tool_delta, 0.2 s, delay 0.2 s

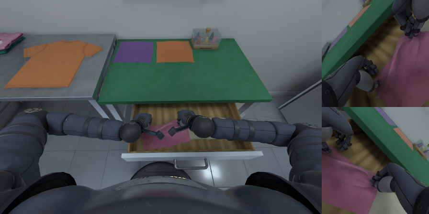R 104 574 259, 0 100 -1, -23 1 97, 0, tips 15 45 124, 23 52 126, 2 49 125, -12 47 122, -28 49 109. L -70 594 255, 0 100 2, -20 2 -98, 22, tips 15 -28 124, 21 -65 125, 4 -66 126, -12 -66 122, -27 -69 109. Base. Head 0 57. Camera 1265, 0 84 54, 100 0 0

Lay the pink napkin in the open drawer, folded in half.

R494482499502500500500t506540475i495473486m503490494r500500500l501500500 L500500500500500500501t500500500i500500500r500500500l500500500
